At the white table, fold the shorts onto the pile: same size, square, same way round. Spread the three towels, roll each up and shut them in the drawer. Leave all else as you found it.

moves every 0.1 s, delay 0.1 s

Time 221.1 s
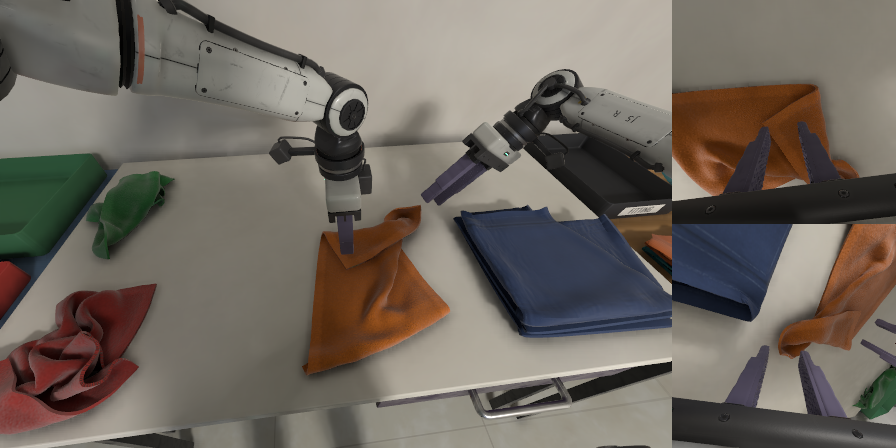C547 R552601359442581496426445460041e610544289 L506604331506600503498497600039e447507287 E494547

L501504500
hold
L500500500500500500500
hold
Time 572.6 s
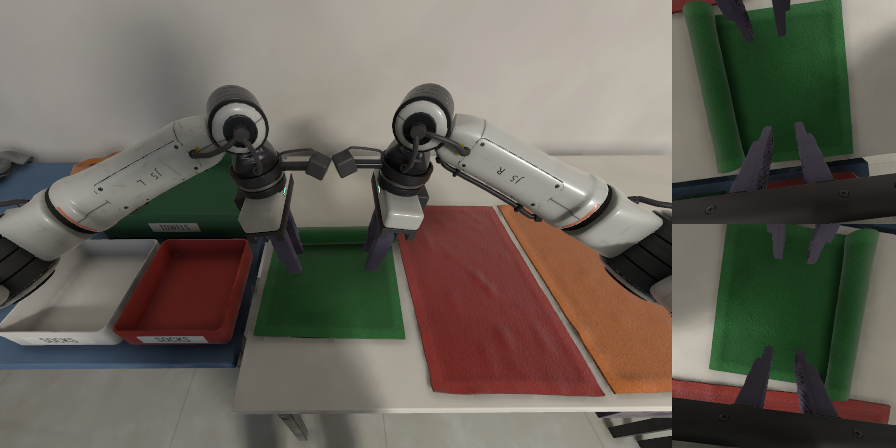C546 R516602326486599500499500600030e588559292 L482602324514599500500500400030e410559290 E500546

R500501527 L500501525
R500503524 L500502524
R500503519 L500503520
R500503514 L500503514
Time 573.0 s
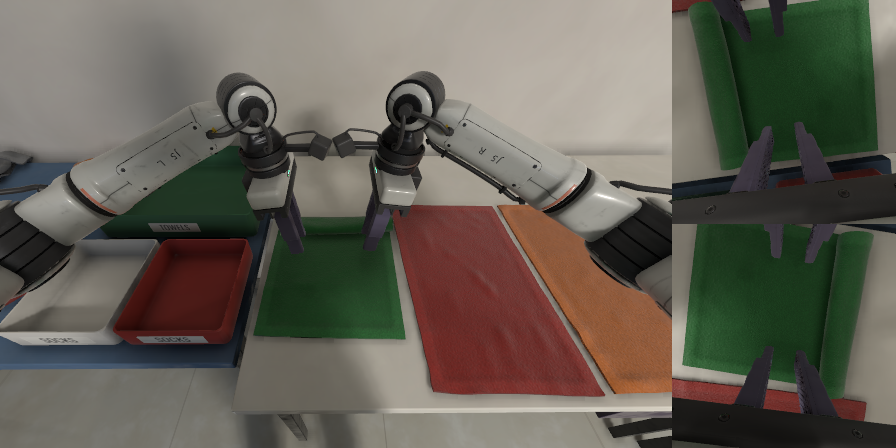C546 R516603336486599499499500600030e585557294 L482602333514599500500500400030e413557292 E500546

R500502507 L500502507
hold
R500500500
hold
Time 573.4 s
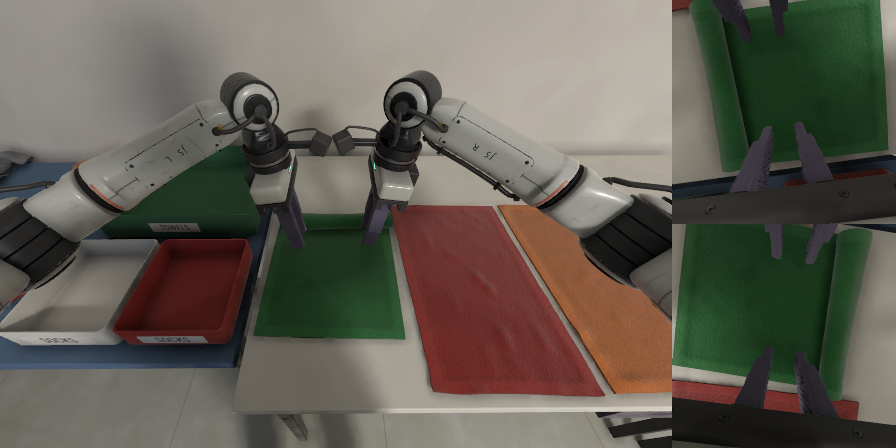C546 R516603338486599500499500600030e583556294 L482603336514599500500500400030e415557293 E500546

hold
hold
hold
hold
